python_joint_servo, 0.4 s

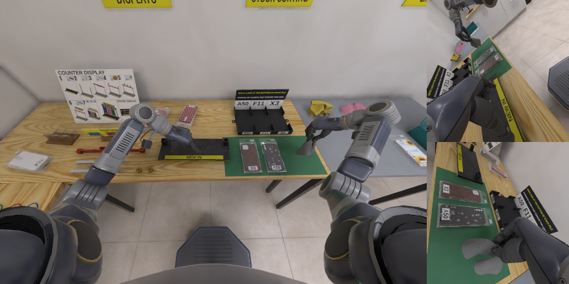R joints 45 54 -7 52 45 -103 -81, 525 -457 125, 0 0 -100, 63 78 0, 0, tips 15 40 125, 23 52 126, 4 51 126, -13 47 121, -28 49 110. L joints 44 49 -63 88 78 -90 -58, 460 123 122, 0 0 -100, 0 100 0, 72, tips 15 12 123, 16 -106 124, 6 -43 74, -10 -40 66, -21 -39 60. Torso joints 603. Base. Head 0 53. Camera 108 -1 656, 60 0 -80, 0 -100 0
right.servo_j([0.791, 0.950, -0.130, 0.901, 0.779, -1.790, -1.412])
right.gripper.move(0.000)
right.move_thumb(0.015, 0.040, 0.125)
right.move_index(0.023, 0.052, 0.126)
right.move_middle(0.004, 0.051, 0.126)
right.move_ring(-0.013, 0.047, 0.121)
right.move_little(-0.028, 0.049, 0.110)
left.servo_j([0.761, 0.860, -1.103, 1.537, 1.360, -1.567, -1.009])
left.gripper.move(0.072)
left.move_thumb(0.015, 0.012, 0.123)
left.move_index(0.016, -0.106, 0.124)
left.move_middle(0.006, -0.043, 0.074)
left.move_ring(-0.010, -0.040, 0.066)
left.move_little(-0.021, -0.039, 0.060)
torso.move(0.603)
base.move(0.000, 0.000, 0.000)
head.move(-0.001, 0.924)

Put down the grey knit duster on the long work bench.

right.servo_j([0.787, 0.887, -0.138, 0.772, 0.759, -1.645, -1.534])
right.gripper.move(0.001)
right.move_thumb(0.019, 0.074, 0.108)
right.move_index(0.019, 0.032, 0.117)
right.move_middle(0.005, 0.043, 0.121)
left.move_index(0.016, -0.107, 0.123)
left.move_middle(0.006, -0.044, 0.073)
head.move(0.002, 0.924)
